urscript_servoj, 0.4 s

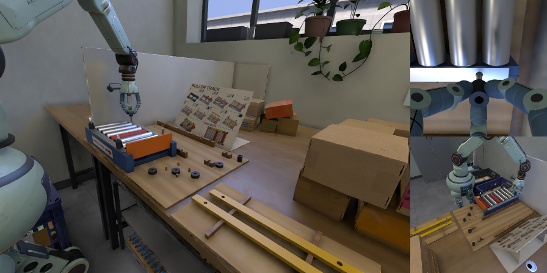R joints -33 40 84 -7 49 -22, 463 309 878, -1 -1 -100, 51 86 -1, 14, tips 0 -15 146, 13 7 146, -13 7 146. Torso joints 263. Base. Camera 15 -581 1108, 71 62 -34, 67 -74 6
servoj([-0.5725, 0.7045, 1.4742, -0.1158, 0.8536, -0.3882])
rq_move(230)
set_thumb([0.000, -0.015, 0.146])
set_index([0.013, 0.007, 0.146])
set_middle([-0.013, 0.007, 0.146])
set_torso([0.263])
set_base([0.000, 0.000, 0.0000])

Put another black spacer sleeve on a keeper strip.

servoj([-0.5673, 0.7559, 1.4747, -0.1206, 0.8006, -0.3854])
rq_move(254)
set_thumb([0.000, -0.009, 0.144])
set_index([0.005, 0.002, 0.142])
set_middle([-0.006, 0.004, 0.143])
